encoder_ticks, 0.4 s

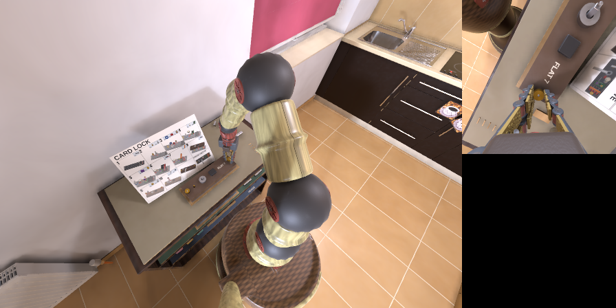R joints 10 8 40 104 0 28 -146, 482 -81 73, -1 0 -100, 70 72 -1, 22. Torso joints 257. Base. Camera 38 156 905, 47 -26 -84, -49 -87 0
2165,2141,2501,3231,2048,2370,386,22,257,0,0,2048

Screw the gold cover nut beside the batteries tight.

2165,2138,2503,3233,2047,2366,961,15,257,0,0,2048
